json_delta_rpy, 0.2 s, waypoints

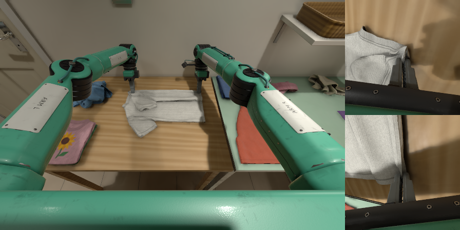R 736 -154 21, -41 0 -91, 91 0 -41, 3. L 735 229 23, -40 0 -92, 92 0 -40, 4. Base. Head 0 53. Camera 132 0 592, 60 0 -80, 0 -100 0

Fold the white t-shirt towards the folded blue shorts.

{"right": {"position": {"x": 0.1, "y": 0.6, "z": 0.3}, "grip": 0.13}, "left": {"position": {"x": -0.2, "y": 0.1, "z": 0.5}, "rotation": {"roll": 0.0, "pitch": 0.1, "yaw": 0.0}, "grip": 0.17}, "base": {"forward": -0.2, "left": 0.1, "turn_left": 0.0}, "head": {"pan": -0.1, "tilt": 0.0}}
